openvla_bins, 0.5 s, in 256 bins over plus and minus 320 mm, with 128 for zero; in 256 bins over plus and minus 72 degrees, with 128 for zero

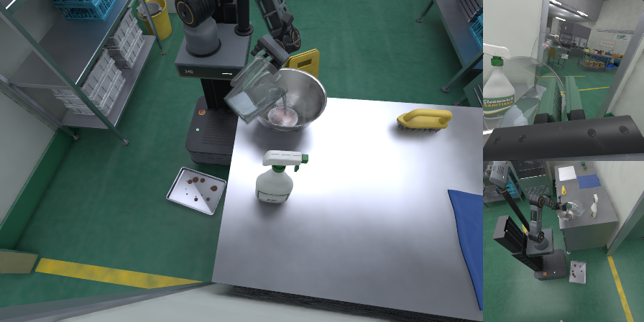R 43 -267 623, -55 62 -56, -73 -68 -5, 10. Camera 1551, -4 -45 -89

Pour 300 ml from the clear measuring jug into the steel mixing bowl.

131 126 128 122 122 131 1
